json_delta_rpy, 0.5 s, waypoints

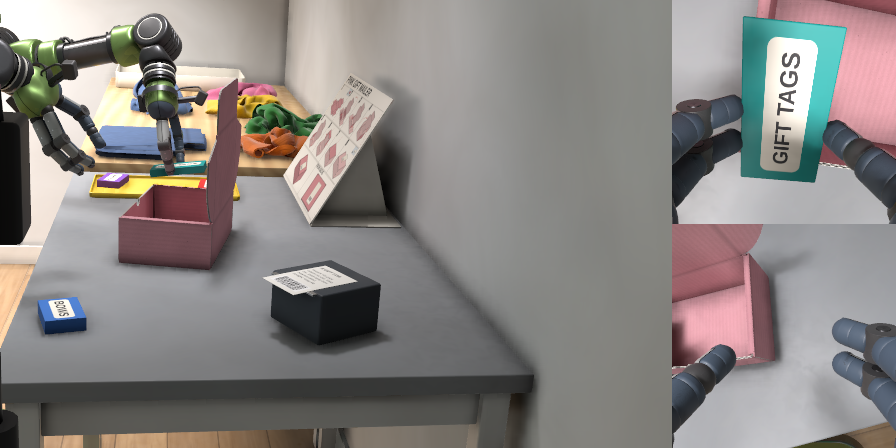R 511 -172 987, 62 20 -76, 0 -97 -26, 60, tips 0 -39 146, 12 37 146, -12 38 147. L 571 117 913, 18 1 -98, 11 -99 2, 47, tips 0 32 145, 12 -32 147, -12 -32 146. Base. Camera 953 -1481 1284, -4 96 -28, 100 6 7

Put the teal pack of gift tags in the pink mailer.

{"right": {"position": {"x": 0.1, "y": 0.1, "z": 0.0}, "rotation": {"roll": 0.1, "pitch": 0.0, "yaw": 0.0}, "grip": 0.48, "thumb": {"thumb_x": 0.0, "thumb_y": -0.3, "thumb_z": 0.0}, "index": {"index_x": 0.0, "index_y": 0.3, "index_z": 0.0}, "middle": {"middle_x": 0.0, "middle_y": -0.2, "middle_z": 0.0}}, "left": {"position": {"x": 15.9, "y": -88.7, "z": -61.7}, "rotation": {"roll": 0.5, "pitch": 9.4, "yaw": -4.9}, "grip": 0.26, "thumb": {"thumb_x": 0.0, "thumb_y": -8.0, "thumb_z": -1.3}, "index": {"index_x": 0.0, "index_y": 7.4, "index_z": -1.1}, "middle": {"middle_x": 0.0, "middle_y": 6.4, "middle_z": -1.0}}, "base": {"forward": 0.4, "left": 0.4, "turn_left": 0.0}}
